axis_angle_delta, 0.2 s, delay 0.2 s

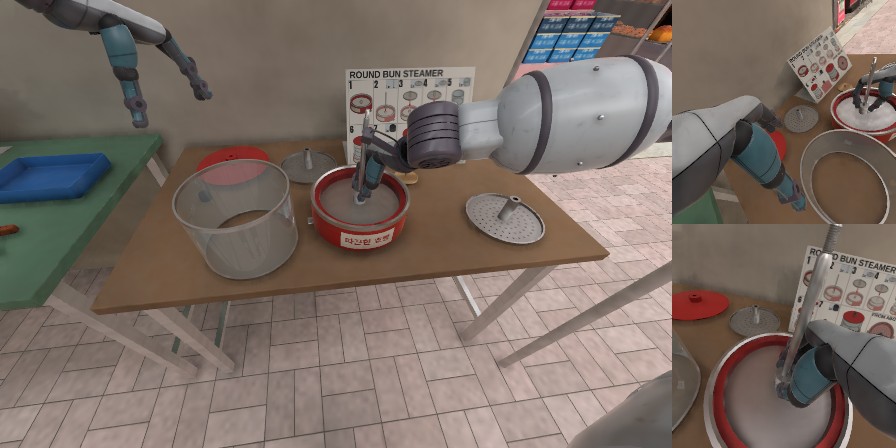R 682 -268 100, 14 32 -94, 91 -42 -1, 21, tips 18 38 152, 34 79 154, 9 80 155. L 803 73 314, -13 -12 -98, -71 70 1, 119, tips 21 14 152, 30 -130 154, 6 -130 154. Base. Camera 253 -28 488, 64 -26 -73, -37 -93 0

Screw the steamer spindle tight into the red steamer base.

right position: 0.0 -0.1 0.0; rotation: 0.08 -0.06 1.00 3.6; gripper: 0.7; thumb: 1.1 3.0 -1.1; index: -0.2 -1.4 -0.5; middle: -0.1 -1.7 -0.7
left position: -0.1 -0.1 0.1
base: 0.0 0.0 0.0
